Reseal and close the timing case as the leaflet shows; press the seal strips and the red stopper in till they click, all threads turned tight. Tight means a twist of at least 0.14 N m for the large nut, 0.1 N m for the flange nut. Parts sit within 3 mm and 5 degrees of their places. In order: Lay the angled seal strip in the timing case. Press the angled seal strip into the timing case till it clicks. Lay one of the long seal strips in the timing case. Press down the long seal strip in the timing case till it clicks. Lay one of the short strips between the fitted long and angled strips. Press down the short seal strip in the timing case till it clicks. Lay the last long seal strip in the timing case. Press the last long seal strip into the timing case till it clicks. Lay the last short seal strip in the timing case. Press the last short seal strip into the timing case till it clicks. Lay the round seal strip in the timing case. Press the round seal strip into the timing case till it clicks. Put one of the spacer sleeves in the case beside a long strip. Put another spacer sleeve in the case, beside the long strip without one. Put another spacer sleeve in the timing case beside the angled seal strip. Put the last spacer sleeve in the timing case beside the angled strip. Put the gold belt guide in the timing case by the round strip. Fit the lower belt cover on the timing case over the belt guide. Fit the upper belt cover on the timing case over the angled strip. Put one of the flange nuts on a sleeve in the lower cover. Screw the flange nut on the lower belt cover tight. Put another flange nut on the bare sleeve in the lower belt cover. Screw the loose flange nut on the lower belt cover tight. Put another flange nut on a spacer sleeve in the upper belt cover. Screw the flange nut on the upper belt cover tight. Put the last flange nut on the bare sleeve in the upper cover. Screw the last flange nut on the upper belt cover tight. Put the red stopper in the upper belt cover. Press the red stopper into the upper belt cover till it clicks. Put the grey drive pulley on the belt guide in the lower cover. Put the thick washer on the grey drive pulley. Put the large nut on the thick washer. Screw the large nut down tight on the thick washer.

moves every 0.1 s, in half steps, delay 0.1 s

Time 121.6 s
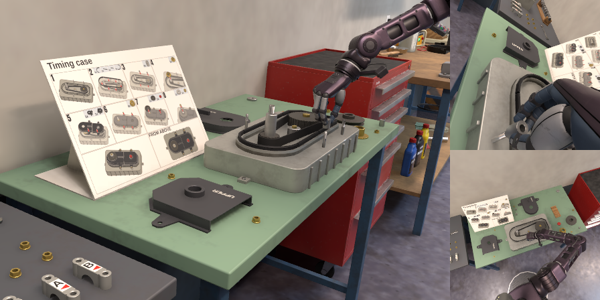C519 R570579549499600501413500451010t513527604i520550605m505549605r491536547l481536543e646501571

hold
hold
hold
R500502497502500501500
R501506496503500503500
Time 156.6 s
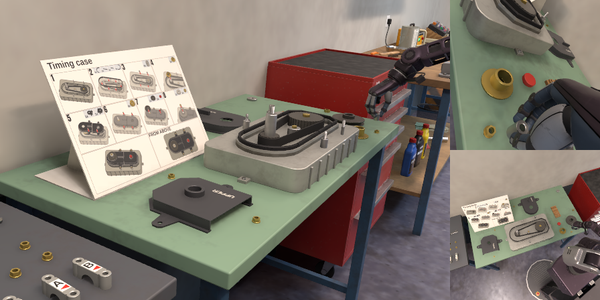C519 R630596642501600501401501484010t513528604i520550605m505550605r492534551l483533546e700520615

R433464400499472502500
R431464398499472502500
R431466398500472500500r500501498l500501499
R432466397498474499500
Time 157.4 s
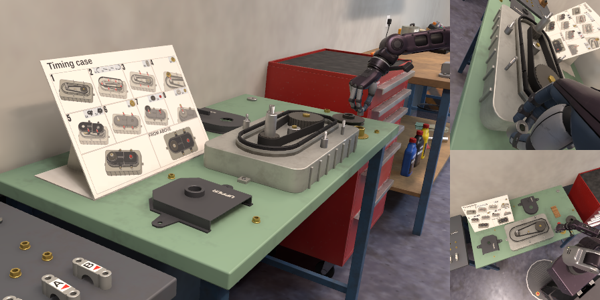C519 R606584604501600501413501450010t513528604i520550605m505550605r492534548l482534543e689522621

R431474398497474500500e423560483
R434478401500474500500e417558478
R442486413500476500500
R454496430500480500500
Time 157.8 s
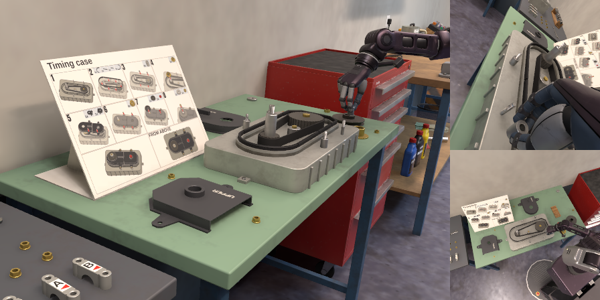C519 R593579585501600501423501436010t513528604i520550605m505550605r491535547l482535543e676533618

R472504456497488500500
R485504477
R496502492500498500500
hold
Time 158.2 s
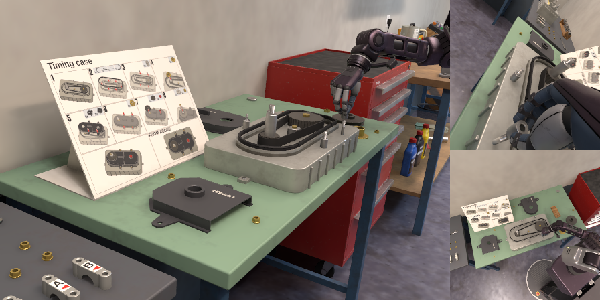C519 R588580578501600501428501431010t513528604i520550605m505550605r491535547l482535543e666539614

hold
hold
R502504501494502501500
R502506504492502501500
R503510505493500499500
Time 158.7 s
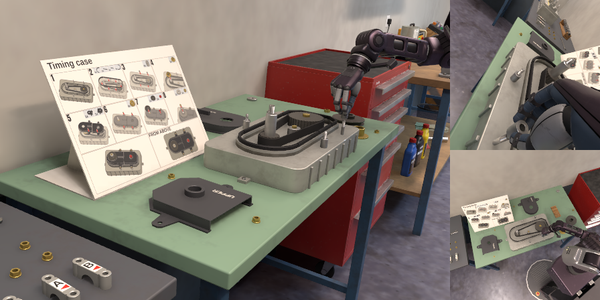C519 R588580578500600499428500431010t513528604i520550605m505550605r491535547l482535543e666539614

R502510501
R501512498
R500512497t500512496i498493497r500501500
R500512497
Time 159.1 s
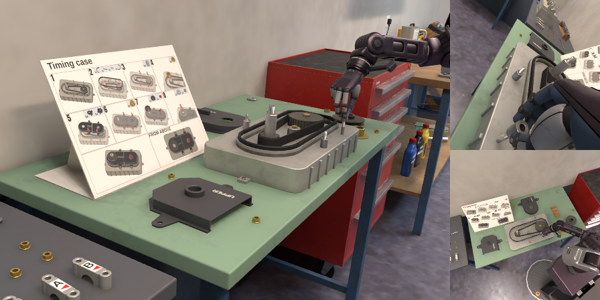C519 R589582579501600497428498431010t513528604i520550605m505550605r491535547l482535543e667539614

R498512499
R498512499
R500512497
R500512497
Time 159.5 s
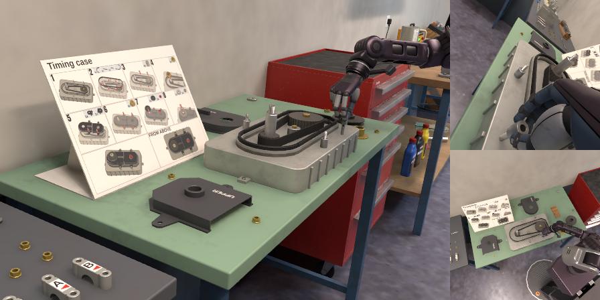C519 R589585579501600497428498431010t512528604i520550605m505550605r491536547l482535543e667539614

R500512497t501508498i499495498m501496498
R498512499
R498512499i499495499
R500512500
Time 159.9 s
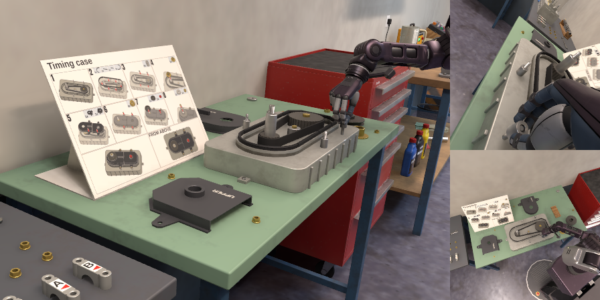C519 R589587578501600497428499431011t512527604i520550605m505550605r491536547l482535543e667540613

R501512498
R501512498
R500512497
R498512499
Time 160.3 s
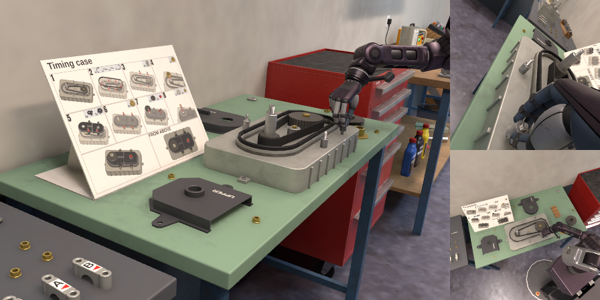C519 R589589578501600497428498431011t513527604i520550605m506551605r491536547l482535543e668540612

R498512499
R498510499
R500510497
hold
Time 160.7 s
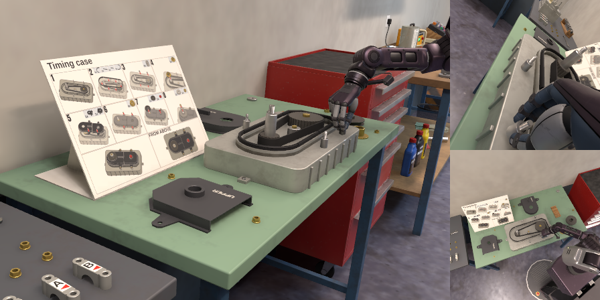C519 R589591578501600497428499431011t513527604i520550605m506551605r491536547l482535543e667541612

hold
hold
R500502500t500504499i500498499m500498499
R500500500t501500500i500499500m500499500
R500476500t500498500i500502500m500502500
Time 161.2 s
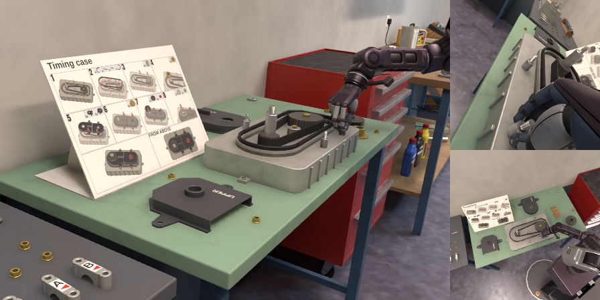C519 R589592578501600497428498431011t513527604i520550605m506551605r491536547l482535543e667541611

R502446501t500496500i499504500m500504500
R507414514t500489500i500512500m500511500r500500501l500500501e508474530
R515406528t500484500i500520499m500518500r500497503l501497503
R529428556i500514500m500514500r500498505l500499503
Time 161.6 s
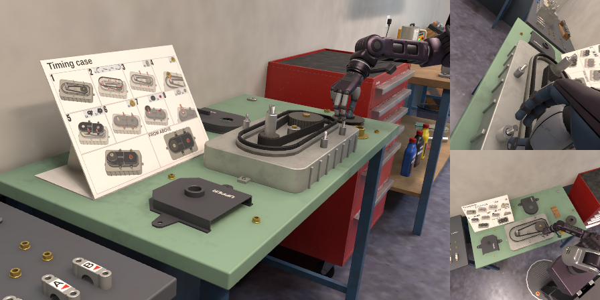C519 R590581580501600497428499431028t513519604i520559606m506559605r491536548l482535543e668538614

R541462579503500500500m500507500r500499503l501498503
R550498593r500500502l500500504
R550524596r500500502e555442528
R548544592
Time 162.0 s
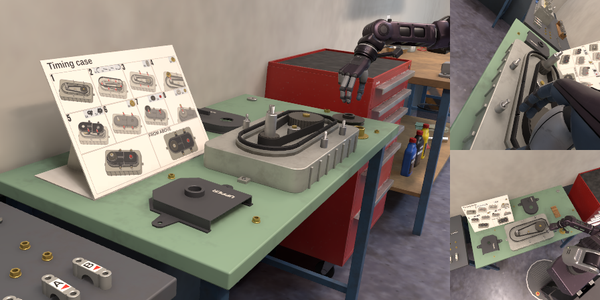C519 R597575595500600498428499431048t513509604i520570605m506570605r492534552l482533548e676527624

R545554590r500500502l500500501
R545560587503500500500r500500502
R545564584l501500501
R541566579504500501500r500500501
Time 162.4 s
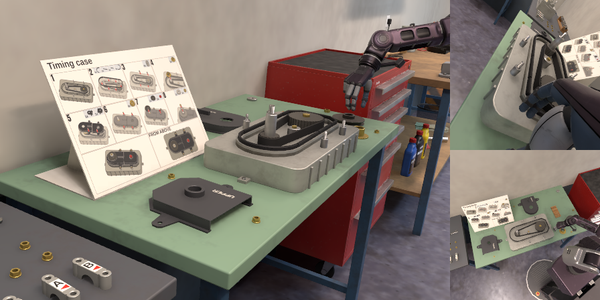C519 R606585612500600498428499431049t513509604i520570605m506570605r492534554l482533549e683521626

R538568573r500500501
R529558558
R521546541
R512526520
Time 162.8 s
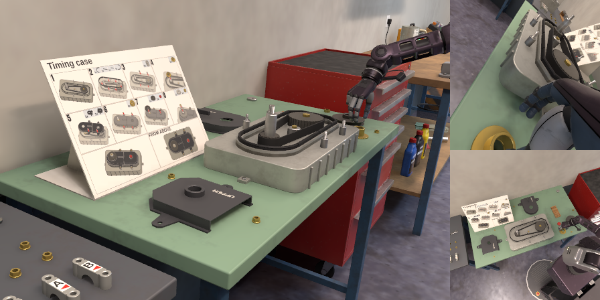C519 R613597625500600499428499431049t513509604i520570605m506570605r492534555l482533550e683523623

hold
hold
hold
R498516499
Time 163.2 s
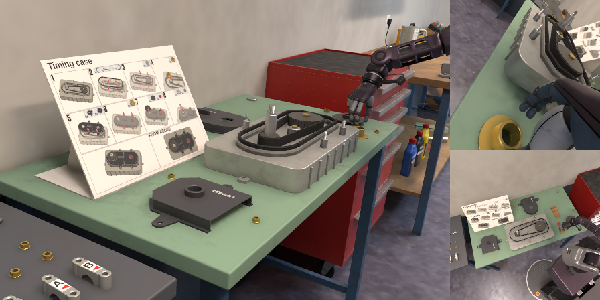C519 R614599627500600500428500431049t513509604i520570605m506570605r492534555l482533550e683525622

R498530499501500498500
R498536499
R498528499
R498516499
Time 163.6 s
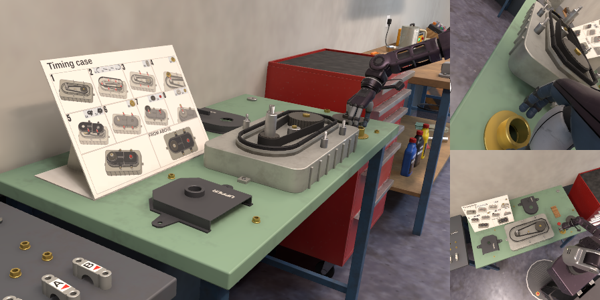C519 R614604627500600500428500431049t513509604i520570605m506570605r492534555l482533550e681528621

hold
hold
hold
R498500499t500505500i500495500m500495500
R498502499
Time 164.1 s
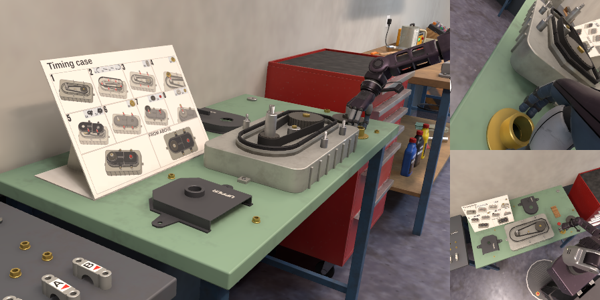C519 R614606627500600500428500431048t513509604i520570605m506570605r492534555l482533550e680529620

Rt500505500i500495500m500495500
Rt500504500i500495500m500495500
Rt500504500i500495500m500495500
Ri500495500m499500500
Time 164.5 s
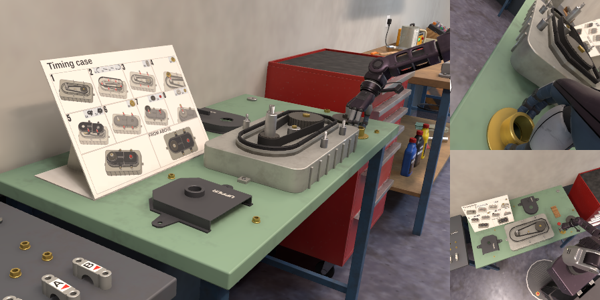C519 R614606627500600500428500431036t513515604i520563606m506563605r492534555l482533550e680529620

Rt500499500i500499500m500499500
Rt500506499i500497499m500496499r500500499
Rt501512498i499494499m500493498r500500497l500500498
Rt501511498i500495499m500495498
Rt501512498i499494499m500494498l501500498
R497484495r500500498l501500498
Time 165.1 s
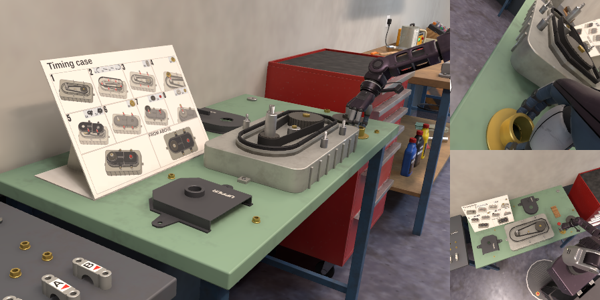C519 R614606627500600500428500431032t513516604i520561605m505561605r492534553l482533548e680529620

R492456491t501513498i499493499m499493499r500500498
R478428476r500500498l500500498
R461412457
R443414437t501515497m500493498r500500498l500500498
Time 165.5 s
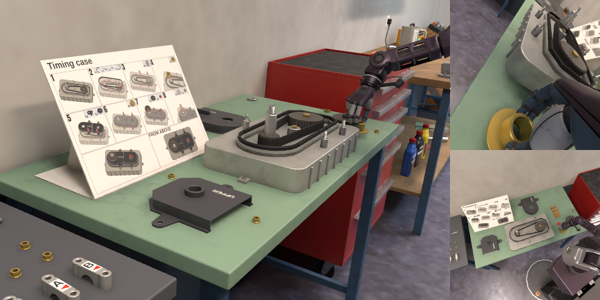C519 R612600626500600500428501431032t513517604i520560606m505561606r492533551l482533546e682526622

R431420427t501516496i499492498m500492497r500500498
R425430422t501518496i499491498m500491497r500501498l500501498
R422436419
R421444416
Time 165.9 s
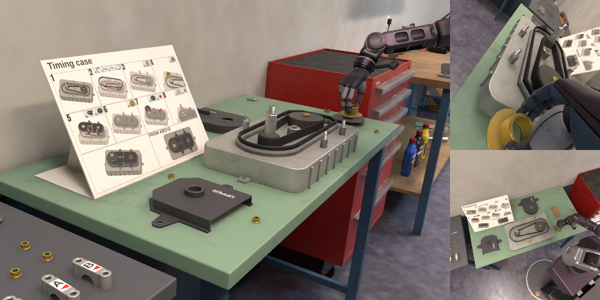C519 R601585614501600501428501431031t513517604i520560605m505561605r492533549l482534544e679522626

R420448415r500501499l500501499
R418452414
R418454414
R418456411
